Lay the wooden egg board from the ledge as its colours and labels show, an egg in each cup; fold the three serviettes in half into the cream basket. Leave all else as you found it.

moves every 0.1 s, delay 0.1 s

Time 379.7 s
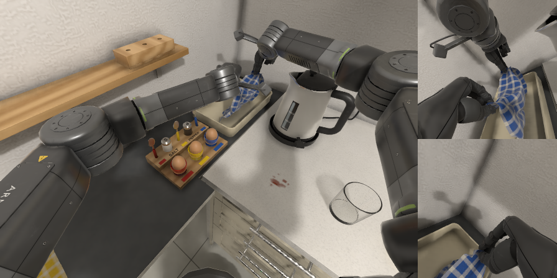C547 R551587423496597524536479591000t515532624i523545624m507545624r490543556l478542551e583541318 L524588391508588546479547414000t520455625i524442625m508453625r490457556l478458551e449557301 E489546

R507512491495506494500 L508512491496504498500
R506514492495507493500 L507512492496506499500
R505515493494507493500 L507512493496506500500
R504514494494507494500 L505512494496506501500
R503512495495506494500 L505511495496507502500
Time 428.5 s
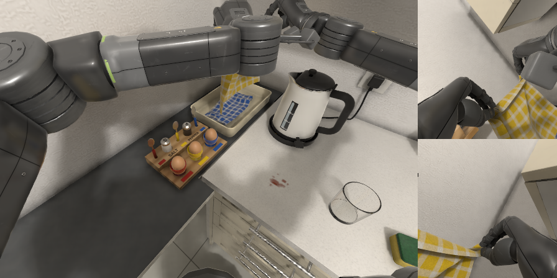C547 R545541405461557572483419555000t514541625i523551626m507550625r490543556l478542551e616540295 L518540373493570571508571430000t515460625i524449626m506449625r490457556l478459551e446529299 E489546

hold
hold
hold
hold
hold
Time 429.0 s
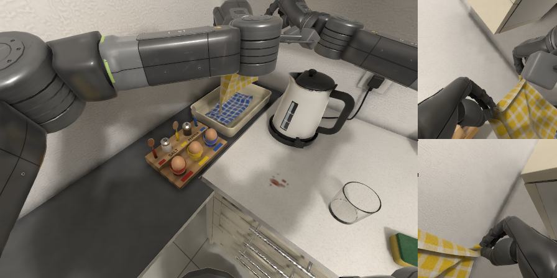C547 R545540404461557572483418555000t514541625i523551626m507550625r490543556l478542551e617540296 L518540373493570571508571430000t515460625i524449626m506449625r490457556l478459551e446529299 E489546

hold
hold
hold
hold
R501499501 L501499501
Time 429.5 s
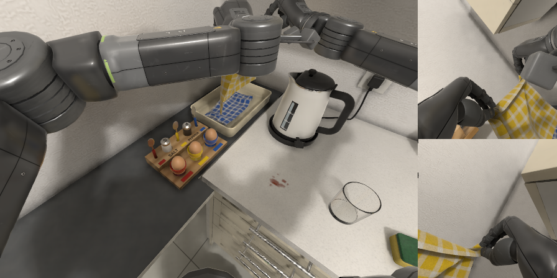C547 R545540404461557572483418555000t514541625i523551626m507550625r490543556l478542551e617540296 L518540373493570571508571430000t515460625i524449626m506449625r490457556l478459551e446529299 E489546

R503499504500501499500 L503500504500501499500
R505500508 L506501508500502498500
R507501511499501499500 L507502511500503498500
R510504513499502498500 L509504513500504498500
R511504514498503498500 L510506514501504497500
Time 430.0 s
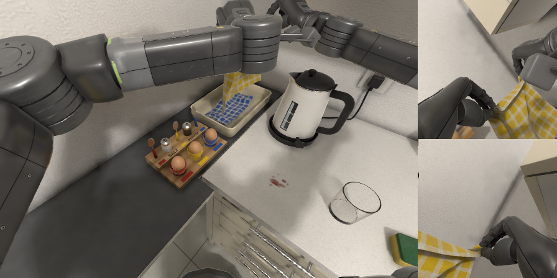C547 R547541409463558572483419556000t514541625i523551626m507550625r490543556l478542551e615539297 L521541377496570571507571430000t515460625i524449626m506449625r490457556l478459551e449531299 E489546

R510507513498503498500 L510508513501504497500
R509507512498503498500 L509509511500504497500
R507511509497503498500 L507510509499505498500
R506511508496503498500 L506512507499505497500
R506515506495504498500 L505515506498505497500
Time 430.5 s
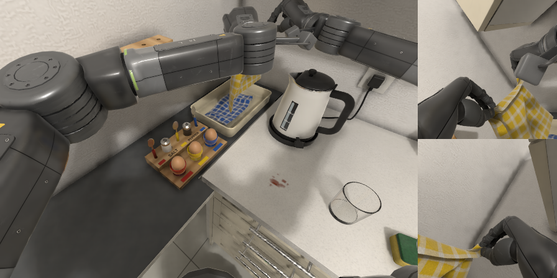C547 R553547415468563571483423561000t514541625i523551626m507550625r490543556l478542551e612537299 L526546383505571570505570429000t515460625i524449626m506449625r490457556l478459551e451536300 E489546

R505517505495504498500 L505519506496505498500e503510501
R505519504494504498500 L505519505496505498500e503509502
R504520503494504499500 L504520503495504498500e503508501
R503518501493505499500 L502519501496504498500
R501517499492505500500 L501517499497504499500
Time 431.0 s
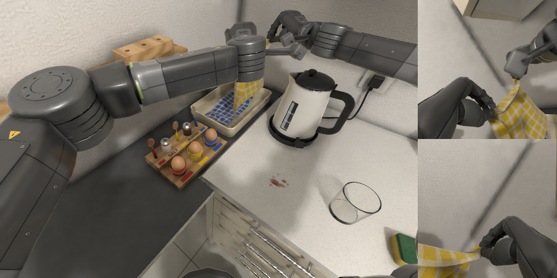C547 R556557418475570566486429569000t514541625i523551626m507550625r490543556l478542551e610536301 L529557386513575564502565424000t515460625i524449626m506449625r490457556l478459551e451541301 E489546

R500513499491505500500 L500515498497504499500
R499512498490505501500 L500512497497503499500
R500510499489505502500 L500511497498503499500
R501510498489506503500 L500512497498503499500
R501508499489506503500e490491505 L499510498
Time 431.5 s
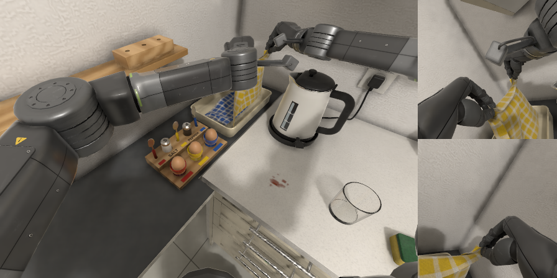C547 R557565418478581555494442582000t515541625i523551626m507550626r490543556l478542551e606529303 L530564386518578560498561421000t515460625i524449626m506449625r490457556l478459551e449545301 E489546

R500507499489506503500e493498504 L499508499499502500500
R499505499491505502500e493501506 L500505498
R499504498492504502500e495501504 L500503498499501500500
R500502498494503502500e496500503 L500502498500501500500
R499500498496502502500 L499501498500501500500
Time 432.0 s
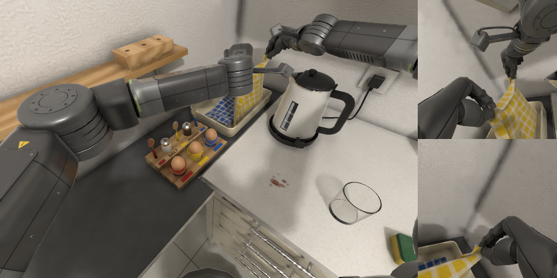C547 R557569417479588543504457590000t515541625i523551626m507550626r490543556l478542551e603528305 L531568386520579558496560420000t515460625i524449626m506449625r490457556l478459551e448547301 E489546

hold
hold
hold
hold
hold
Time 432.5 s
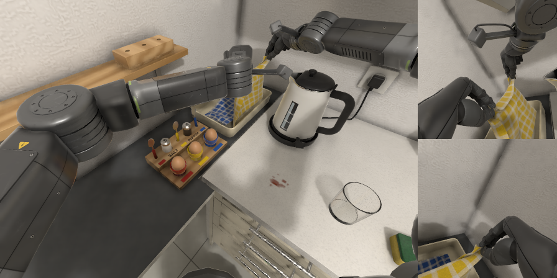C547 R557569417478588541505459591000t515541625i523551626m507550626r490543556l478542551e602528305 L531569385520579558495560420000t515460625i524449626m506449625r490457556l478459551e448547301 E489546

hold
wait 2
R499500499498502499500 L499500499500500501500
R498502500497504498500 L499502500499500501500
R496503500496506496500 L498504500498501502500
R496505500495508495500 L496506501498501503500
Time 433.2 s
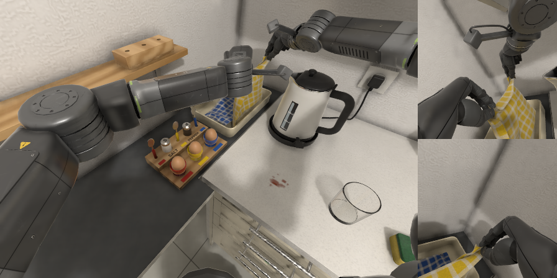C547 R557570418482590539509462592000t515541625i523552626m507550626r490543556l478542551e600527307 L531570386519580557494559419000t515460625i524449626m506449625r490457556l478459551e448547301 E489546

R494507502494509495500 L495507501498501503500
R494509503493511494500e479504514 L495509502497502504500
R493511503493511495500e479508514 L495511502496503504500
R494511503493510496500e478508514 L495511503496502504500
R494511504494509497500 L495511503497502504500
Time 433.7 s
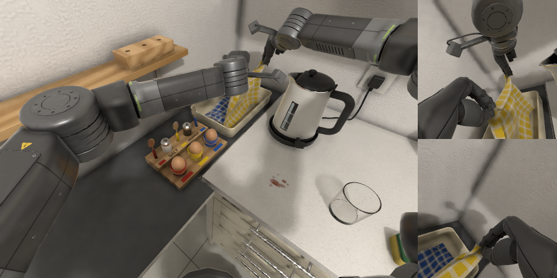C547 R555576419496595530522472593000t515541625i523552626m507549625r490543556l478542551e590528313 L528576387515584552487553416000t515460625i524449626m506449625r490457556l478459551e449548301 E489546

R493511504495508497500 L495510503497503504500
R493512503496507498500 L493511504497503504500e502499500
R492512503497506499500 L493512504496503504500
R493510503498506499500 L493511504497503503500
R494510503498505500500 L494510503497503503500
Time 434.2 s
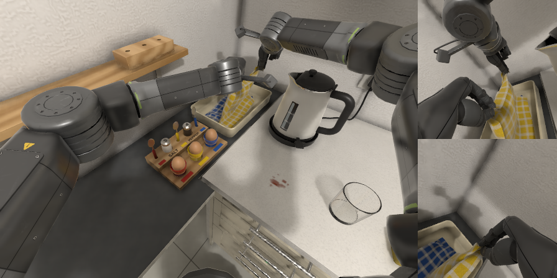C547 R552582422502597523533477592000t515541625i523552626m507549625r490543556l478542551e580531317 L526582390512588546480547414000t515460625i524449626m506449625r490457556l478459551e449548301 E489546

R495507503498503500500 L494508503498502502500
R495506502499502500500 L496506502498502502500
R496504501500502500500 L497505501
R497503500 L497502500499501501500
hold
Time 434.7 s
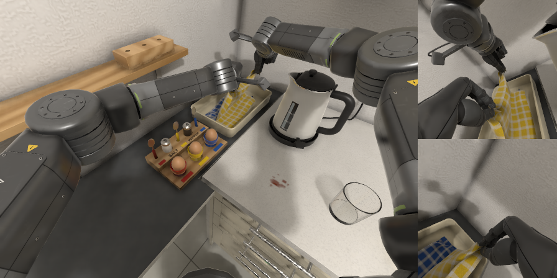C547 R550586423503598521537479591000t515541625i523552626m507549625r490543556l478542551e576534319 L524586391510590543476544414000t515460625i524449626m506449625r490457556l478459551e449550301 E489546

L498499499
R499498499
hold
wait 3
R498500499 L498500499500501501500
R497502500 L497501500
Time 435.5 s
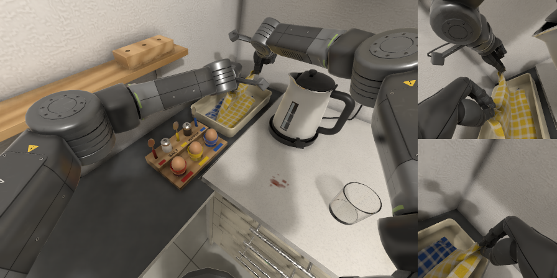C547 R550586423503598521537479591000t515541625i523552626m507549625r490543556l478542551e575534320 L524586391510590542475544413000t515459625i524449626m506449625r490457556l478459551e449550301 E489546

R495504501500500501500 L494504502500502502500
R493505502 L493505503499502502500
R491507503501500501500 L492507504499503503500
R490509504501500501500 L491508504499503503500e502511501
R491509504501501502500 L490510504500503504500
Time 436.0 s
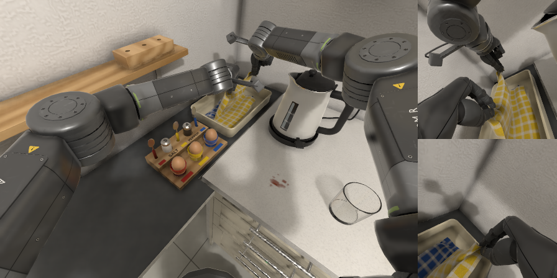C547 R547590425501598522537479591000t515541625i523552626m507549625r490543556l478542551e571537321 L521589393508591541470541414000t515459625i524449626m506449625r490457556l478459551e449552301 E489546

R490510504501501502500 L490510504500502504500
R490509504501500502500 L490509505500502504500
R490509504501500502500 L491509505499502503500
R490509504502500502500 L491509505500502503500
R490509505503500502500 L491509504500502504500
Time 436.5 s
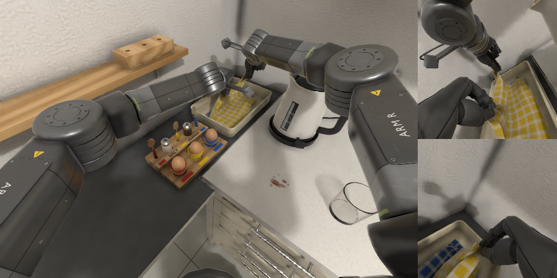C547 R543595428498597523538480590000t515541625i523552626m507549625r490543556l478542551e566542322 L517595397504592540464538415000t515459625i524449626m506449625r490457556l478459551e449555301 E489546

R491508504 L490508504500501504500
R492506503502500501500 L491506504500500503500
R493505502502500501500 L493505503501500502500
R494504501502500501500 L495504501501501502500
R496503500502500501500 L496503500
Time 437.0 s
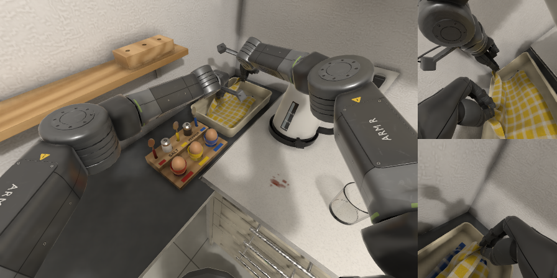C547 R539599431496596526539477589000t515541625i523552626m507549625r490543556l478542551e561546323 L513599399499592540461537416000t515459625i524449626m506449625r490457556l478459551e450556301 E489546

R497501500 L496502500500500501500
hold
hold
hold
hold
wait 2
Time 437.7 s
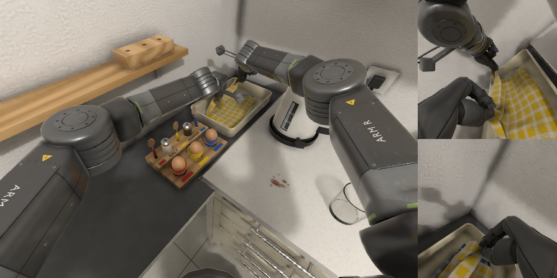C547 R538600432495596528539477589000t515541625i523552626m507549625r490543556l478542551e561547323 L512600400498592540460536416000t515459625i524449626m506449625r490457556l478459551e450557301 E489546

R500498497
hold
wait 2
R500500497499500499500 L500500497
R501501496 L501501496499501499500
R502503495498501498500 L503503494497501499500
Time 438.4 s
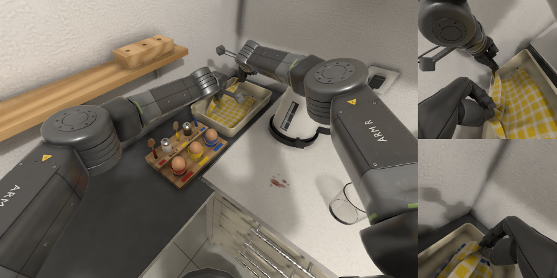C547 R538601431496596527539477589000t515541625i523552626m507549625r490543556l478542551e561547323 L512600400498592540460536416000t515459625i524449626m506449625r490457556l478459551e450557301 E489546

R504503494497502498500 L505503493497501498500
R504506492495502497500 L508505490496502497500
R506507491495502497500 L508506489496503497500
R506508491495502497500 L508507489496503497500
R507509491495503497500 L508508490496503497500
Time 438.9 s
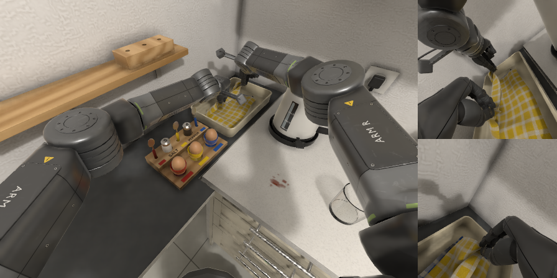C547 R541604429500598520540481590000t515541625i523552626m507549625r490543556l478542551e560548323 L516604396503594534458532415000t515459625i524449626m506449625r490457556l478459551e450558301 E489546

R506510491496503498500 L509508490495503498500
R506510492496503498500 L509508490496503498500
R508510491496503498500 L509508489496504498500
R507509491496503498500 L508509490497504498500
R506508492497504499500 L507508491497504499500
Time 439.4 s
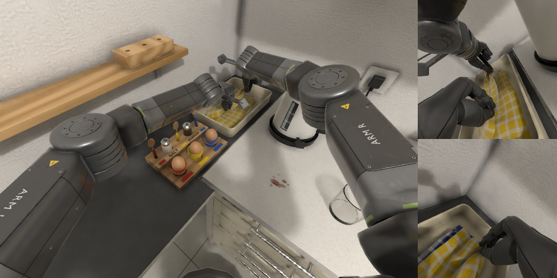C547 R544609425504599513544486589000t515541625i523552626m507549625r490543556l478542551e560550323 L520608392508596527455528415000t515459625i524449626m506449625r490457556l478459551e451561300 E489546

R505508492497504499500 L506507492497503499500
R504507493497503499500e494503499 L504505493498503499500
R504505494498502499500 L503505494
R502503495 L503503495499502500500
R502502496499501500500 L502502496
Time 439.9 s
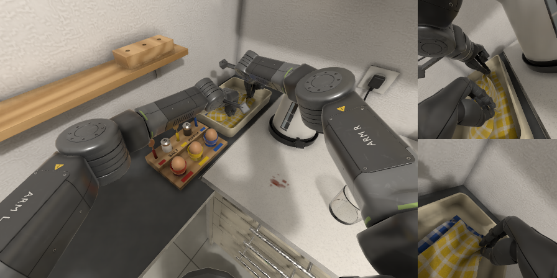C547 R548614422507599508549490587000t515541625i523552626m507549625r490543556l478542551e560551323 L524612388511597523451525417000t515459625i524449626m506449625r490457556l478459551e453563300 E489546

R501501497
L500500497
hold
hold
hold
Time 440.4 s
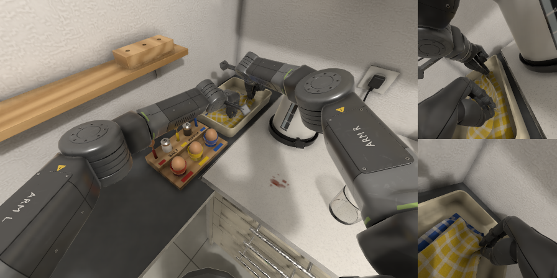C547 R548615422507600507549491587000t515541625i523552626m507549625r490543556l478542551e559552323 L525613388511597522450524417000t515459625i524449626m506449625r490457556l478459551e453564300 E489546

hold
Rt502518493i498491497m499493496r500500501 Lt502482493i498507497m500507496r500501501l500500501
Rt500502498i500503500m500506499r500499502l501498502 Lt501498498i500495500m500494499r500500503l501502502
Rt500484500i501518500m500521500r500499505l500499505 Lt500516500i501482501m500481500r500503506l501502505
Rt499477500i500521500m500521500r500498505l500498505 Lt500523500i501478500m500478500r500502505l501502507
Rt499478500i500518499m500519500 Lt499522501i499481500r500501503
Rt500489500m500509500r500500502l500500502 Lt500511500i499491499r500500502
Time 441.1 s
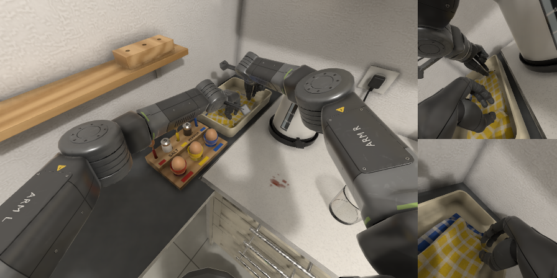C547 R548615422507600507549491587030t515525624i524570626m507569625r490541561l478539556e559552323 L524613388511597522450524417031t515476625i525430626m506429625r490459562l479461557e453564300 E489546

Rr500500502l501500502 Lt500503500r500500502l500500502
Rr500500502 Lr500500502
Rr500500502l500500502 Lr500500502
Rr500500502l500500502
hold
Rr500499501
Rr500499501
hold
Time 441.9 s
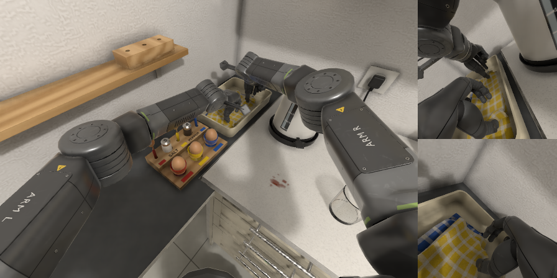C547 R548615422507600507549491587043t515518624i524576625m507575625r490540566l478539560e559552323 L525613388511597522450524417042t515482625i524425625m506425625r490459565l479461560e453564300 E489546

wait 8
R504498498502500500500t500506500i500494500m500495500 L502498501501500500500
R508498497504500500500t500511500i500489500m500489500 L505498503503500499500
R512498497506500500500t500512500i500488500m500488500 L509499505505499499500
R513499497507500500500t500511500i500489500m500489500 L509500507505499500500
R511500497506500500500t500504499i499497499m500498499r500500499l500500499 L508500506505499500500
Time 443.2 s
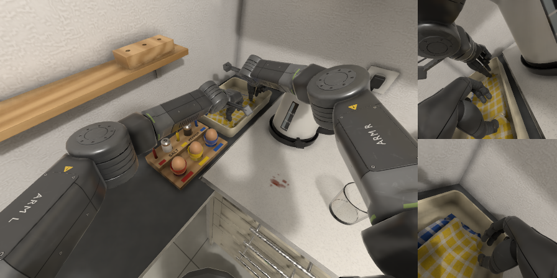C547 R552615422507599514549484586017t515531625i524562626m507563625r490540566l478539560e567549323 L528613391511596527451529418042t515482625i524425625m506425625r490459565l479461560e458564299 E489546

R507501497505500500500t500499500i500498500m500498500r499500500l501500500 L505500504504499499500
R503503498t500499500r499500500 L502503501503499499500
R500505498502500499500t500508498i500495499m499495499r500500499l500500499e502509500 L499505499502500499500
R499508498t500502500i500498500m500498500r501500500l500499500 L498508498502500499500
R500509498t500503499i500498499m500498499l501500500 L499509498
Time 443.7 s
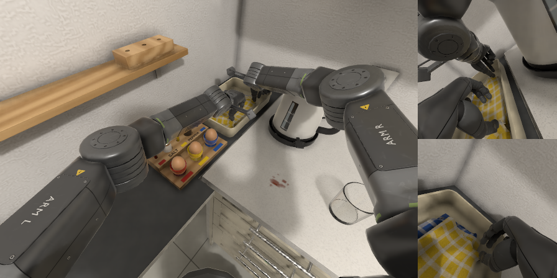C547 R554618422507598519549480585008t515536623i524558625m506558625r490540565l478539559e570551322 L529616393512594531452533419042t515482625i524425625m506425625r490459565l479461560e460567299 E489546

R500507499501500500500t501508498i499496499m500496499r500501498l500501498 L500507498
R499505498t500499500i499500500m500500501r499500500l500501500 L499505497
R499503498t500504499i499498499m500498499r500500499l500500499 L499502497
Rt499495502i501503501m500503501r500500502l500500501
Rr500500501
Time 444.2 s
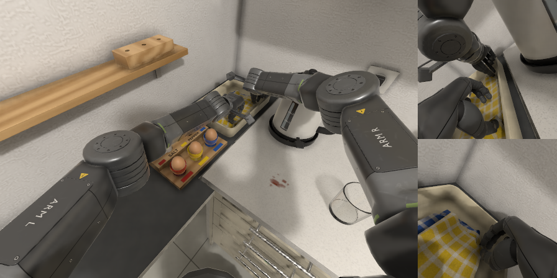C547 R554621422507598520549479585003t516538623i523556624m506556624r490540565l479539558e570552322 L529619393513594532452534419042t515482625i524425625m506425625r490459565l479461560e461568298 E489546

Rl500500501
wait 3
L499499498
hold
hold
R499499498 L499499498
hold
L499500498
R500499499
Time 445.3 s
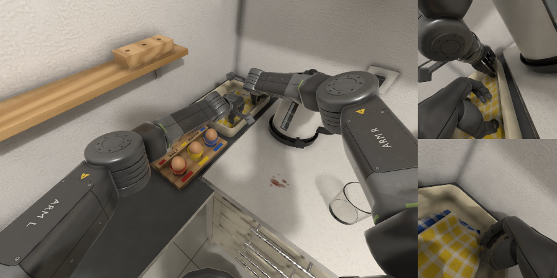C547 R554621422507598520549479585010t515534624i524559625m506559625r490540566l478539559e570553322 L529619393513594532452534419042t515482625i524425625m506425625r490459565l479461560e462568298 E489546

hold
hold
R499499498
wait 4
R500498500501500500500 L498499497
R500498501 L498500497499500500500
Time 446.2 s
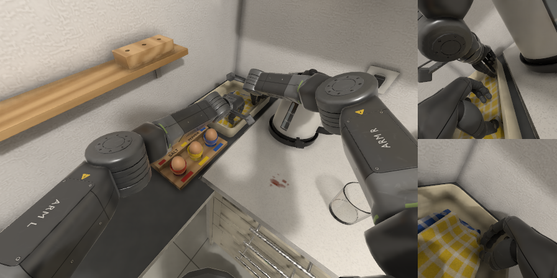C547 R555621422507598520549479585010t515534624i524559625m506559625r490540566l478539559e570553322 L529619393513594532452534419042t515482625i524425625m506425625r490459565l479461560e462569298 E489546

R500499502502500500500 L497500496498501501500
R500499503502500500500 L497500495498501501500
R501499503502500501500 L496499495498500501500
R500499503502499501500 L496499495498500500500
R500499503503499501500 L497499496498500500500
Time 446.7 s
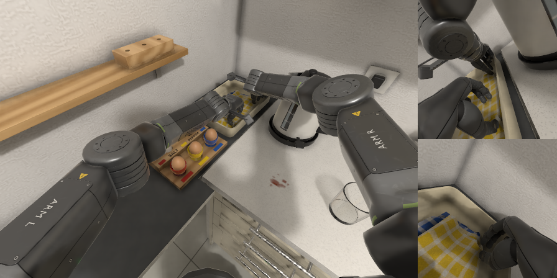C547 R555622424506597523549477584010t515534624i524559625m506559625r490540566l478539559e569554322 L528620391511595529451531418042t515482625i524425625m506425625r490459565l479461560e461568298 E489546

R501499503 L497500496498500501500
R501499503502500500500 L497500495497500501500
R500499503502500500500 L497500495
L497500496498501500500
R500498500
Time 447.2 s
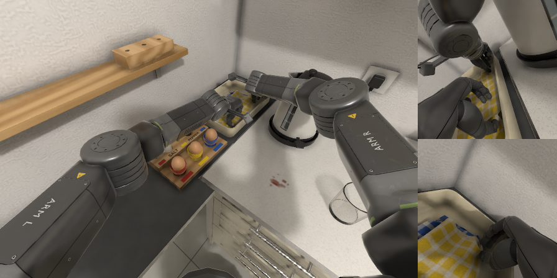C547 R555622427505596526549475584010t515534624i524559625m506559625r490540566l478539559e568556322 L527621390511596525450527417042t515481625i524425625m506425625r490459565l479461560e460568298 E489546

R500498499501500500500
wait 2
Lt500501500
L499498498
R499495498 L498495498t500502500
R499491498 L498491498
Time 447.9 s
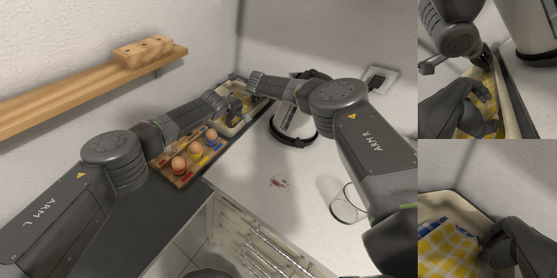C547 R556622427505596527549474583010t515534624i524559625m506559625r490540566l478539559e568556322 L527621390511597524450526417041t515481624i524425625m506425625r490459565l479461560e460568298 E489546

R498485497 L498487498t500501500
R496481496 L498483497
R495476495500499500500 L497478497501499500500t500499500
R494474494499499500500 L495474496501498500500
R493472493497498500500 L493472495502496498500
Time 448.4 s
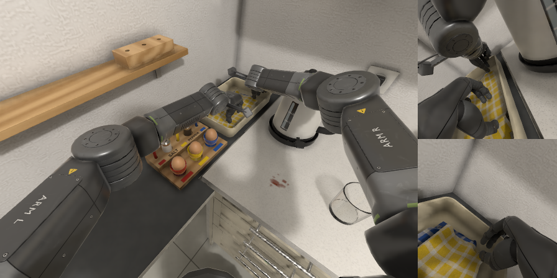C547 R554614426505596527548474584010t515534624i524559625m506559625r490540566l478539559e571550322 L526613390510596525451527417042t515482624i524425625m506425625r490459565l479461560e455564300 E489546

R491473492496496500500 L493471493503495497500
R492473492496496500500e503482499 L492472493504493497500
R493472492497496499500 L493472492504493497500
R494472492498496499500 L495473493503494498500e490486502
R495472493499496500500 L496473493502494499500
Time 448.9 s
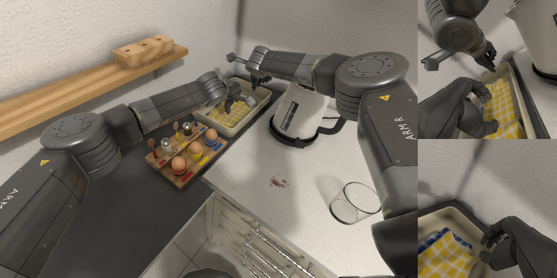C547 R551601423505598522543478588010t515534624i524559625m506559625r490540566l478539559e575540321 L523599387512594531461533414042t515482624i524425625m506425625r490459565l479461560e446558301 E489546

R496472493499497500500 L496473493501494499500
R496472493499497500500 L496473493502495499500
R495473494 L496476495502495500500
R497476495500498500500 L497479495501496500500
R498481496 L499483495500497500500
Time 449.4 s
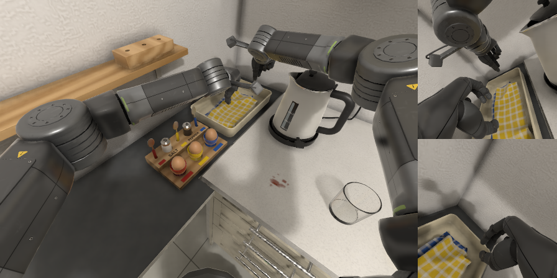C547 R549589420503598521539480590010t515534624i524559625m506559625r490540566l478539559e577535319 L522588385510593535469536412042t515482624i524425625m506425625r490459565l479461560e443553301 E489546

R499484496500499501500 L499485496501497500500
R499487497 L499488497
R499490497501499500500 L499492497
L499495498500499500500
hold
